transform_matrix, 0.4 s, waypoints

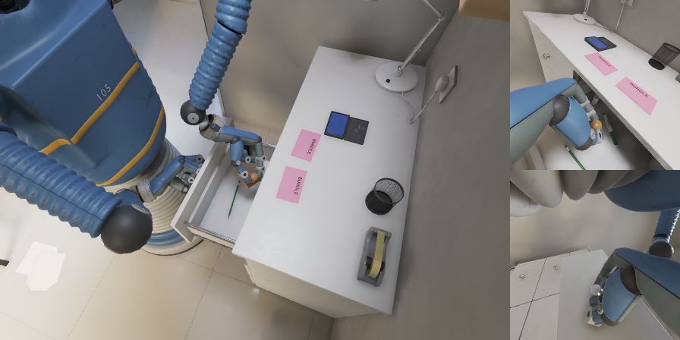R 391 9 73, 82 30 -49, 0 85 53, 12, tips 30 47 176, 32 99 179, 11 72 102, -19 69 90. L 579 50 148, 44 -53 -73, -48 -82 31, 12, tips 27 -46 198, 29 -97 200, 11 -72 101, -18 -69 91. Camera 812 -386 1057, -23 44 -87, 93 37 -6
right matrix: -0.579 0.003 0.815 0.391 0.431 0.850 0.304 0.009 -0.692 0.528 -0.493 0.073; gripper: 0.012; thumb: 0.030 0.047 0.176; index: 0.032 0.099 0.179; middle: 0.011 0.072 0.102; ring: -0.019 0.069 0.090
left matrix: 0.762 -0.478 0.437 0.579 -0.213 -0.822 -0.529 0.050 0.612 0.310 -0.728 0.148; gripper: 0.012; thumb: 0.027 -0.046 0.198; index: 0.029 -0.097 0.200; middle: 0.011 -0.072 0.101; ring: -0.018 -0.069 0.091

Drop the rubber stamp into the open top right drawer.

right matrix: -0.588 -0.002 0.809 0.384 0.424 0.850 0.311 0.009 -0.689 0.526 -0.499 0.074; gripper: 0.000; thumb: 0.031 0.066 0.169; index: 0.035 0.081 0.169; middle: 0.011 0.072 0.101
left matrix: 0.773 -0.476 0.418 0.598 -0.223 -0.823 -0.523 0.041 0.593 0.311 -0.743 0.091; gripper: 0.000; thumb: 0.027 -0.055 0.196; index: 0.030 -0.088 0.197; ring: -0.018 -0.068 0.091
